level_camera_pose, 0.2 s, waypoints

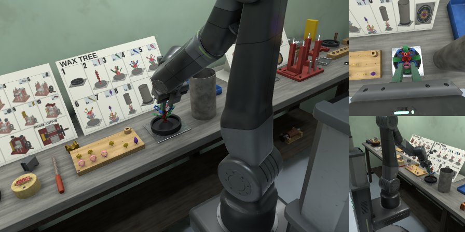R -76 467 793, -24 86 44, 87 -1 49, 20. Base. Camera 584, -6 54 84, 99 10 0
R481617448476586544587499549020 B500500500

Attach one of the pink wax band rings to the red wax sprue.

R481617448476587544587499549030
